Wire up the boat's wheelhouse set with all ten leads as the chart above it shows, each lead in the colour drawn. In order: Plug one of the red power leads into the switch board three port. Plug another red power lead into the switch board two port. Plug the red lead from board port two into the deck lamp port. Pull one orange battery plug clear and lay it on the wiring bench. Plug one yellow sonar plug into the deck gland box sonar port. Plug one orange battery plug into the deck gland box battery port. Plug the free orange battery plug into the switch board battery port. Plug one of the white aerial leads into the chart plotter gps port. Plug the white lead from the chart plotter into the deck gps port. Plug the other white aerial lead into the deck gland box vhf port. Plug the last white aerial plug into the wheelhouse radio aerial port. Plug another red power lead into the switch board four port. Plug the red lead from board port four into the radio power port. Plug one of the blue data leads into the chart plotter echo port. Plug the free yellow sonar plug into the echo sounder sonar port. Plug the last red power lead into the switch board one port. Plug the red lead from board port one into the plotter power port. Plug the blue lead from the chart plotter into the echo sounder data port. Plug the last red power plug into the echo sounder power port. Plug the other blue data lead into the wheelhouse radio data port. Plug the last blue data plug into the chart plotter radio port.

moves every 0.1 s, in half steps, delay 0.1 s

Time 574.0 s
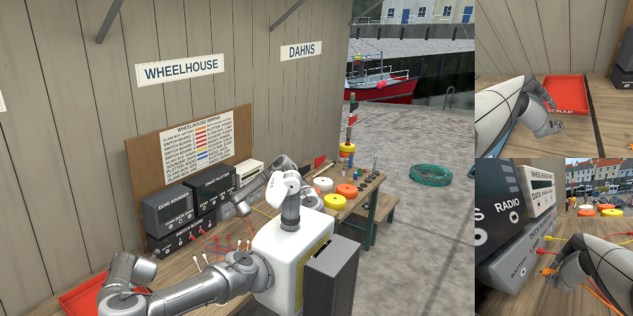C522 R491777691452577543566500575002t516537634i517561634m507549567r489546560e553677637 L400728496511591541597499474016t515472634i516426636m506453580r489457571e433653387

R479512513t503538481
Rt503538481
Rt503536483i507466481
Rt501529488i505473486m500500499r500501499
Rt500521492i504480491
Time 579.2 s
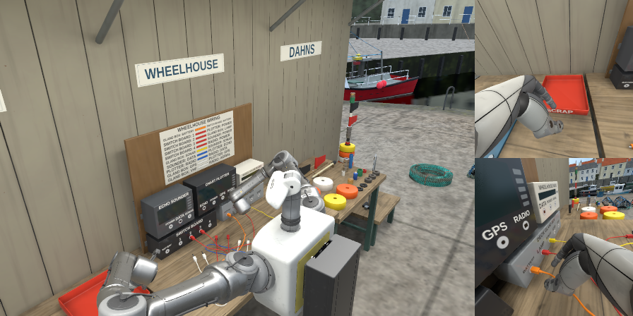C522 R488766677447576537557500582017t515528635i517574636m507547576r489543571e557666636 L401728496511591541597500474016t515472634i516426636m506453580r489457571e433653387

R466488391500454500500m500500502e503478497
R464488391500454500500m500500502
R464490391500454500500m500500502
R464494391498452499500m499500502
R462496392498452501500e484494497
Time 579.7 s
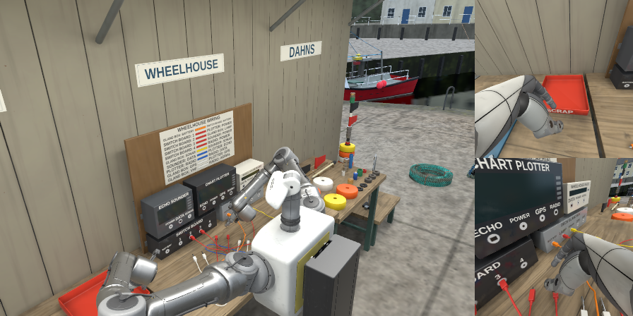C522 R478763647437577513519500598017t515528635i517574636m507547579r489543571e557662636 L400728496511591541597499474016t515472634i516426636m506453580r489457571e433653387

R461496394499452502500e475496494
R460498392500454500500
R462500392498454499500
R460500392498452499500e500534506
R461500394499452502500e526562516
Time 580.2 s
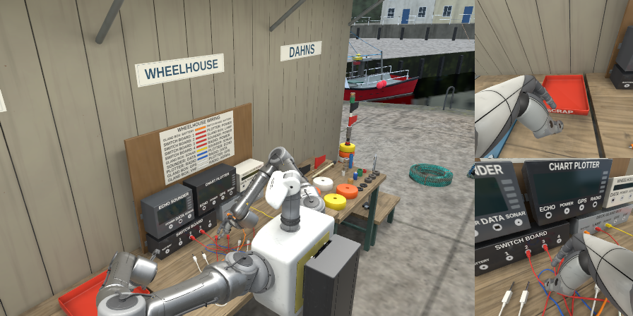C522 R468763621437577488481500598017t515528635i517574636m506547580r489543571e551661634 L400728496512591541597499474016t515472634i516426636m506453580r489457571e433653387

R463504397499454502500e526576516
R462512398499454502500e510582509
R461522396498454501500e493578504
R460530398498454501500e478574495
R460534398499456502500e461564490
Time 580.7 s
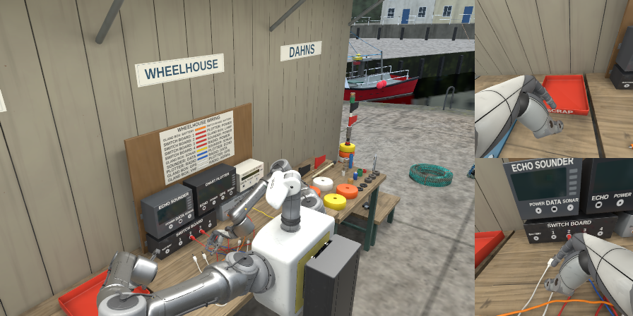C522 R456767589449577461439500579017t515528635i517574636m506547580r489543571e551683636 L400728496511591541597500474016t515472634i516426636m506453580r489457571e433653387

R462536398499456502500e450556485
R465534403498458501500e457560483
R470530420498464499500e469560484
R479520445500476500500e477544487
R491508474499488502500
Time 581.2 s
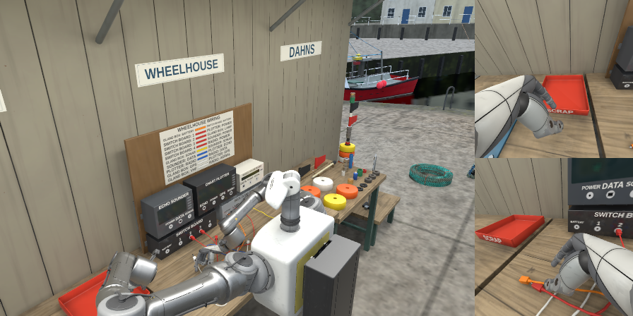C522 R448776565465577447416500555017t515528635i517574636m506547580r489543571e541697632 L400728496511591541597499474016t515472634i516426636m506453580r489457571e433653387

hold
hold
R503500503
hold
hold
R503500503
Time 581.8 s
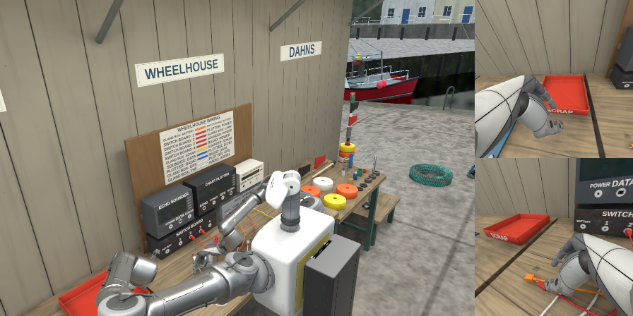C522 R447776565466577446415500553017t515528635i517574636m506547580r489543571e541697632 L400728496511591541597499474016t515472634i516426636m506453580r489457571e433653387

hold
R504500501
hold
hold
R493504483505502497500e480516490
R482512463511506493500e457534476
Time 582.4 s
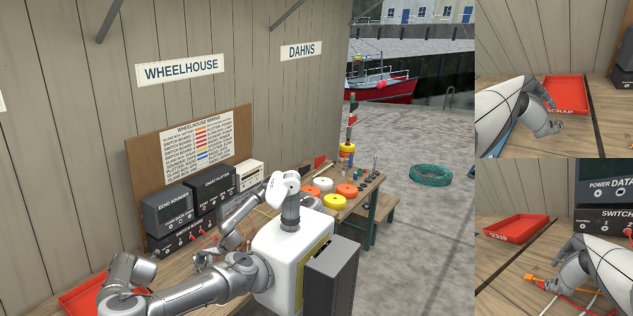C522 R447776565466577446416500554017t515528635i517574636m506547580r489543571e540699632 L400728496511591541597499474016t515472634i516426636m506453580r489457571e433653387

R471518445516506490500e432538462
R467522438518506489500e416528453
R473526450514506490500
R485528468508504494500t501503500i500498500
R494524486505502497500t501506500i500495500
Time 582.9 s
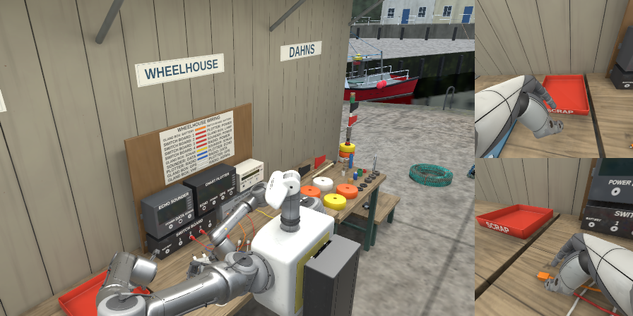C522 R440783552470586458419501558016t515528635i517574636m506547580r489543571e524706622 L400729495512591541597499474016t515472634i516426636m506453580r489457571e433653387

R502520494t501506500i500495500
R502512501t501506500i500494500
Rt501505500i500494500
Rt500504499i500495499
Rt502517494i503483494m500500498r500500498
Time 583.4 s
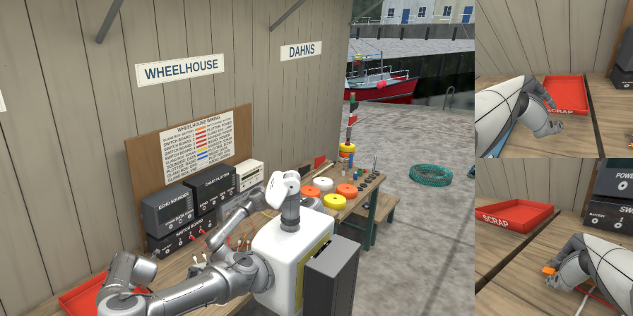C522 R439787551471586459419500558004t516536635i517566636m506547580r489543571e523709621 L400728496511591541597499474016t515472634i516426636m506453580r489457571e433653387

Rt503527489i505474489m501500496r500500497
Rt503529488i505473488r500500497
R504492499t504533485i507468484m500500497r500500497
R502484499t504536483i507466482m500500497r500500497
R502472501t505537481i508464480m500500497r500500497
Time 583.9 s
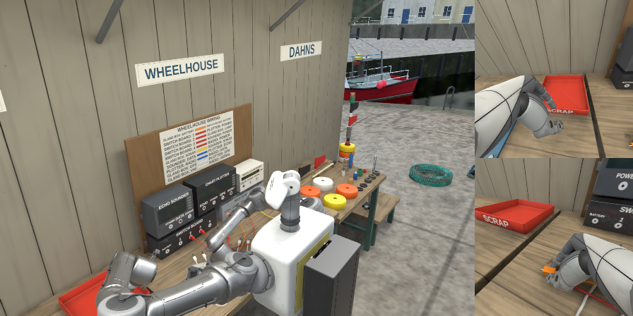C522 R439786551471586459419500558000t517539634i517563635m507547576r489543568e523708621 L400728496511591541597499474016t515472634i516426636m506453580r489457571e433653387

R502464501t505538480i508463479m500500497r500500497
R504458501t505537480m500500497r500501497
R502460499t504537481m500500497r500501497
R502474501t504537481m500500497
Rt504537481m500500497r500501498
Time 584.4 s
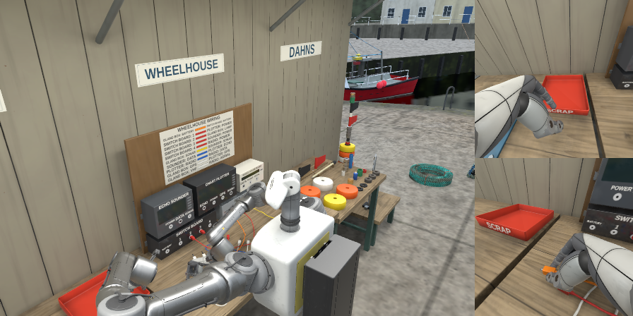C522 R439777551471586459419500558000t517540633i517564635m507547571r489544562e523702623 L400728496511591541597499474016t515472634i516426636m506453580r489457571e433653387

Rt504537481m500501498
R502498499t504537481m500501498r500501499
R501496502499502502500t504537481m500501499r500502499
R495490515499516502500t504537481
R490484533498532501500t504537481
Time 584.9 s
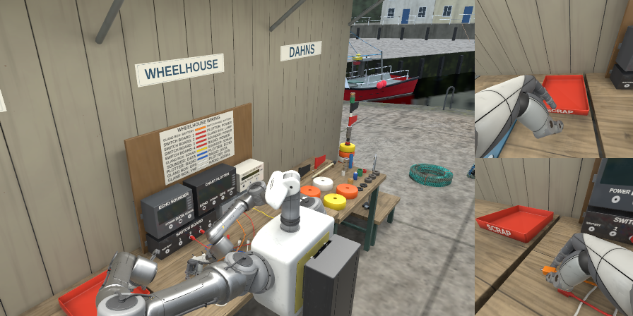C522 R439776552470586459420500560000t517540634i517564635m507548568r489546560e523702623 L400728496511591541597499474016t515472634i516426636m506453580r489457571e433653387

R482476547497548503500t504537481
R477472556496558505500t504537481
R474470559496560505500t504537481
R473470561498562506500t504537481
R473472561500564506500t504537481
